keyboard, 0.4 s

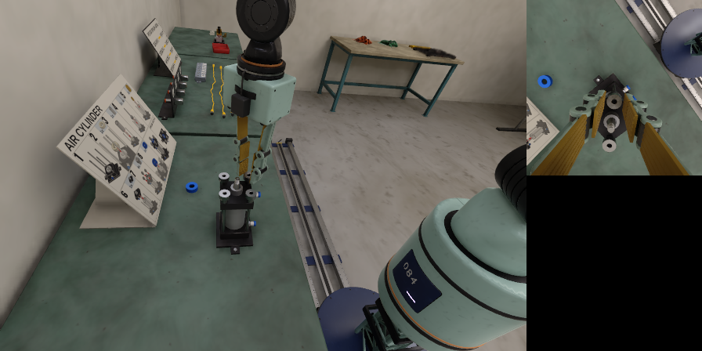R 14 394 483, 0 100 0, 78 0 -62, 32. Camera 1433, 8 64 76, 99 -12 0

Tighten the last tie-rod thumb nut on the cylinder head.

> q35
